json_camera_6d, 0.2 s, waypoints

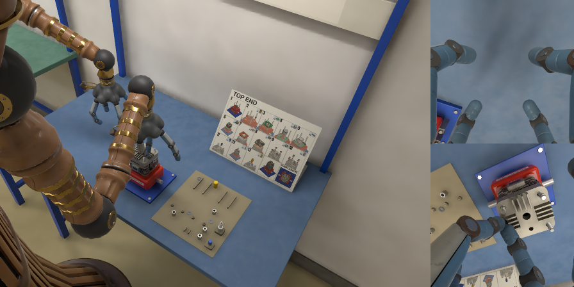R -252 30 1236, -8 72 69, 17 -67 72, 0, tips 0 -8 179, 116 0 177, 1 9 179, -116 0 177. L -459 -123 1499, -9 72 69, -63 -58 52, 101, tips 0 60 179, 61 0 179, 0 -60 179, -60 0 179. Base. Camera 1108, 9 -71 -69
{"right": {"position": [-0.252, 0.030, 1.236], "rotation": [-0.982, -0.175, 0.068, 0.169, -0.675, 0.719], "gripper": 0.000, "thumb": [0.000, -0.008, 0.179], "index": [0.116, 0.000, 0.177], "middle": [0.001, 0.009, 0.179], "ring": [-0.116, 0.000, 0.177]}, "left": {"position": [-0.459, -0.123, 1.499], "rotation": [-0.775, 0.386, -0.501, -0.626, -0.581, 0.520], "gripper": 0.101, "thumb": [0.000, 0.060, 0.179], "index": [0.061, 0.000, 0.179], "middle": [0.000, -0.060, 0.179], "ring": [-0.060, 0.000, 0.179]}, "base": [0.000, 0.000, 0.000]}

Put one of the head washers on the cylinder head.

{"right": {"position": [-0.295, 0.008, 1.242], "rotation": [-0.982, -0.180, 0.059, 0.167, -0.675, 0.718], "gripper": 0.000, "thumb": [0.000, 0.000, 0.174], "index": [0.116, 0.000, 0.176], "middle": [0.000, -0.005, 0.171], "ring": [-0.116, 0.000, 0.176]}, "left": {"position": [-0.459, -0.123, 1.499], "rotation": [-0.775, 0.386, -0.501, -0.626, -0.581, 0.520], "gripper": 0.101, "thumb": [0.000, 0.060, 0.179], "index": [0.062, 0.000, 0.179], "middle": [0.000, -0.060, 0.179], "ring": [-0.060, 0.000, 0.179]}, "base": [0.000, 0.000, 0.000]}
